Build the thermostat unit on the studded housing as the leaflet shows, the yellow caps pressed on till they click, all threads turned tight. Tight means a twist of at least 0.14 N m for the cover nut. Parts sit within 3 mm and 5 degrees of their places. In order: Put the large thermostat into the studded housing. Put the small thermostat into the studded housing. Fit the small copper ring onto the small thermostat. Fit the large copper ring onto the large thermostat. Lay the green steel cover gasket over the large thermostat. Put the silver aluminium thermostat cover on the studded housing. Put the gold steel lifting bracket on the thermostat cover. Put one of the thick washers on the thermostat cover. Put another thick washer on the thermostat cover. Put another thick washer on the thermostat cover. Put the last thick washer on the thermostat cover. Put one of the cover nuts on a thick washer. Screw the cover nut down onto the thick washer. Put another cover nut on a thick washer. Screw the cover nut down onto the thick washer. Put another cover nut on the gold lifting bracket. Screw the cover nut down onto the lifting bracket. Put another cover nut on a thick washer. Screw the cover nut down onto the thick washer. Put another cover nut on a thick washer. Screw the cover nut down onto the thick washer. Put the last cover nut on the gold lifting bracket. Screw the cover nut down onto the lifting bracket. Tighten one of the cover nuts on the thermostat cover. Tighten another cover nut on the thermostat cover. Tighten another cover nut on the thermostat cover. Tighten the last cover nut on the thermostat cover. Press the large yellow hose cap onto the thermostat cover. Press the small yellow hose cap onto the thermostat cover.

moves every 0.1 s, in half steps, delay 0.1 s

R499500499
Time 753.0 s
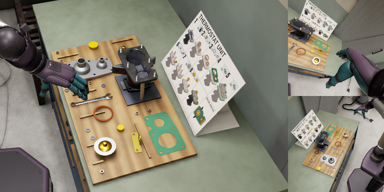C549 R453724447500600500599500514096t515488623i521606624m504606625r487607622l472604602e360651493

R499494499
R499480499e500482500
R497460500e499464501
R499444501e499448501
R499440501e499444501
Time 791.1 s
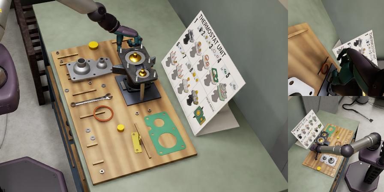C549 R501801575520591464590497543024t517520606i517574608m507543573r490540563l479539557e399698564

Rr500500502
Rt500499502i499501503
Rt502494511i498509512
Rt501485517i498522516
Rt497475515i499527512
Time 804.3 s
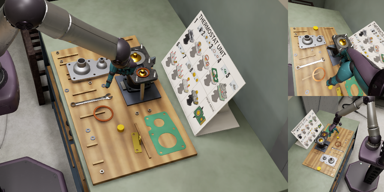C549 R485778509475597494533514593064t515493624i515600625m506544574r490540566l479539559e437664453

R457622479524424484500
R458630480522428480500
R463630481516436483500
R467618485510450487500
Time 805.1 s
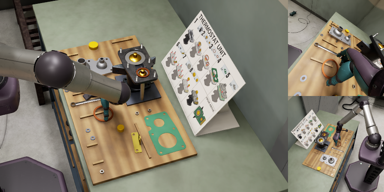C549 R476811504489599498478500597064t515493624i515600625m506544574r490540566l479539559e451694438

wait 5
R499498501
hold
hold
R500514503503500500500t500502500
R499528504t500507501i500496501m500500498r500500499l500500499
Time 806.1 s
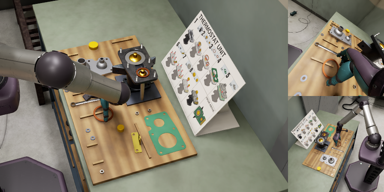C549 R476811505489599498478500597064t515493624i515600625m506544574r490540566l479539559e451694438

R497538503t500502500i500498500m500501500r500500501l501500500
R496534502t500503501i500498501m500500499r499500500l500500499
R496522502t500498499i500500499m500500501r500500501l500500501
R497510500
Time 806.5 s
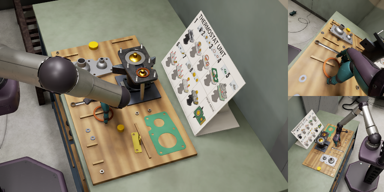C549 R476816505489599499478498597059t515497625i515598626m506544574r490540566l479539559e453698438

hold
Rt499505500i499496500
Rt499507500i499494500
Ri500495500
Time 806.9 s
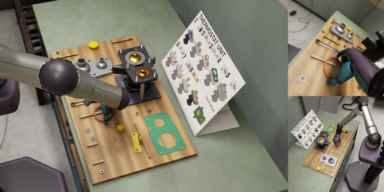C549 R476818505489599499478499597057t515498624i515595625m506544574r490540566l479539560e453699438

Rt500506500i500496500
Rt500504501
Rt500507501i500495501m500500498r500500497l500500498
Rm500500497l501500497
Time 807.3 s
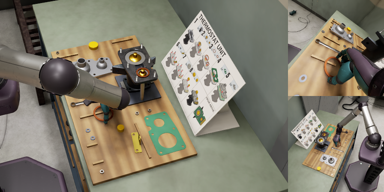C549 R476817505489599499478499597052t515501624i515591625m506544574r490540566l479539560e453699438

Rt500508500i500494500m500500497
Rm500500497r500500497l501501497
Rm500500497
Rm500500497r500500497l500500498
Rm500500497r499501498l500501498
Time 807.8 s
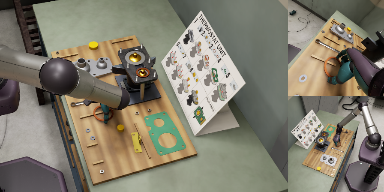C549 R476817505489599499478499597051t515502624i515591625m506544569r491540561l479540555e453699438

hold
hold
R497496500
R497494500
R499490501
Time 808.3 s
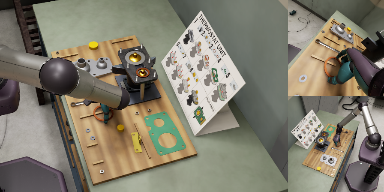C549 R476817505489599499478499597051t515502624i514591625m506544567r490541560l479541554e453699438

R500486500
R500482500
R499482499
R497486500
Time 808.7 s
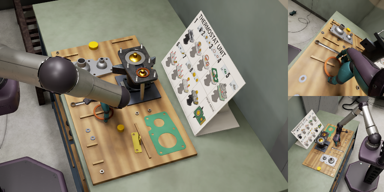C549 R476815505489599499478499597051t515502624i514591625m506544567r490541560l479541554e453698438

hold
hold
hold
R502478504
R505454510
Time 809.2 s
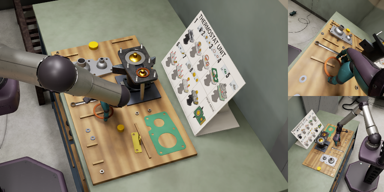C549 R476814505489599499478499597051t515502624i514591625m506544567r490541560l479541554e452696438

R510424518
R515404525
R519382532
R524364539
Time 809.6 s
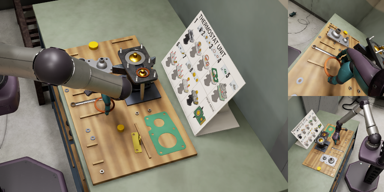C549 R478804507489599499478499598051t515502624i514591625m506544567r490541560l479541554e450690439

R528348546500500497500
R536344556500502494500
R552364579501504490500
R567396604501504490500
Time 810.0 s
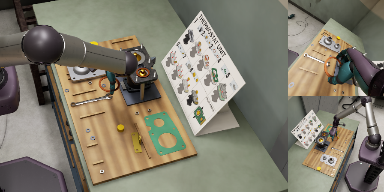C549 R483781515490600499478499598051t515502624i514591625m506544567r490541560l479541554e444676445

R579444621501504490500
R580480622501504490500
R571508611501504490500
R561522593
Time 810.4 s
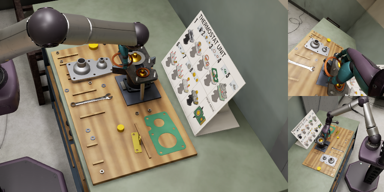C549 R495768533496600499480500598051t515502624i514591625m506544567r490541560l479541554e448673457

R543532568501502493500
R528536543
R515528522
hold
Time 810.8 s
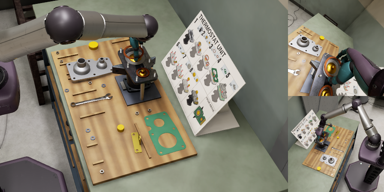C549 R504773546499600500481500598051t515502624i514591625m506544567r490541560l479541554e455680467

hold
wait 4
R497498497
hold
hold
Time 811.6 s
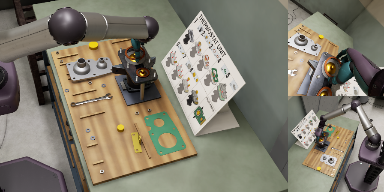C549 R505775547500600500481500598051t515502624i514591625m506544567r490541560l479541554e457681468

hold
R497502497504500490500
R496508496508500480500
R494512495510500471500
R494512497512500470500
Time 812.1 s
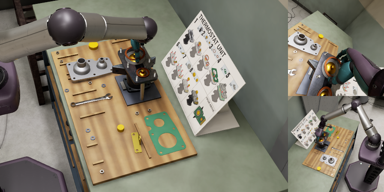C549 R505775547506600502482499598051t515502624i514591625m506544567r490541560l479541554e455680464

R496512499508500477500
R497512500
R499510499
R499508499501500499500
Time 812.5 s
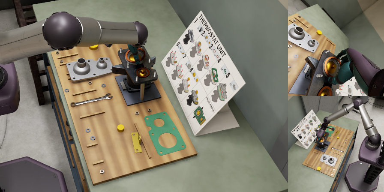C549 R505778547518598506481497598051t515502624i514591625m506544567r490541560l479541554e454681461

R496504499
R493500499
R493498499
R494498497t501505501i501495501r500500499
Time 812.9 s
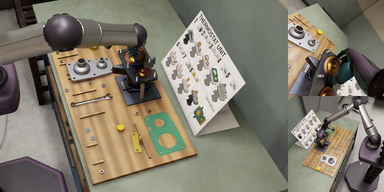C549 R505779547518598507481497598051t515502624i514591625m506544567r490541560l479541554e455681461

Rt500502500i500498500
Rt500499500i500501500r500500501
Rt500497500i500503500r500500501
R496498499t500495500i500505500
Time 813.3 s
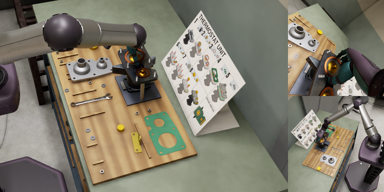C549 R505779547519598507481497598052t515501624i514592625m506544567r490541560l479541554e454681460

Rt500494500i500506500m500500503r500500502l500499502
Rm500500505r500499503l500499504
Rt500499500m500500506r500498503
Rr500499503l501499503
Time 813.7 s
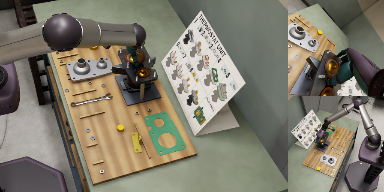C549 R504778547519598507481497598061t515495624i514598625m506544570r490540562l478540557e454681460

Ri500499500m500500503l500500502
Rr500500502
Rr500501502l500500501
hold
R499496499
R499492499
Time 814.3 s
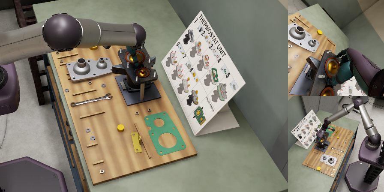C549 R504778547519598507481497598060t515496624i514597625m506544574r490540566l478539559e454681460

hold
hold
R497496500
hold
hold
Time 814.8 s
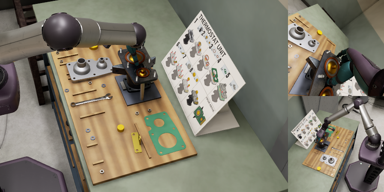C549 R504778547519598507481497598060t515496624i514597625m506544574r490540566l478539559e454680460

hold
R499490499
R499482499
R499480499
hold
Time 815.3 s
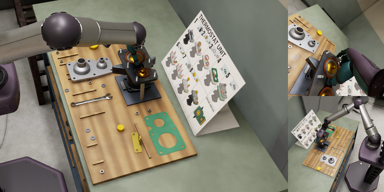C549 R504776547519598507481497598060t515496624i514597625m506544574r490540566l478539559e454679460

hold
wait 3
Rt501498500i501503500
Rt501495500i501506500
Rt500493499i500507499
